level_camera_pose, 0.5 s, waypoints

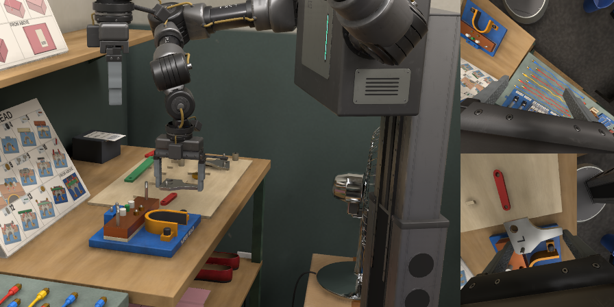R -111 569 1674, 1 100 0, 98 -1 -21, 97. L -194 244 1210, 0 100 0, 16 0 -99, 110. Base. Camera 665, 1 28 96, 100 -3 0
R472642669501600500598499479097 L452561553500600500516500401110 B500500500

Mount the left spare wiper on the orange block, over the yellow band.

R457637635500600499597500476088 L452561552
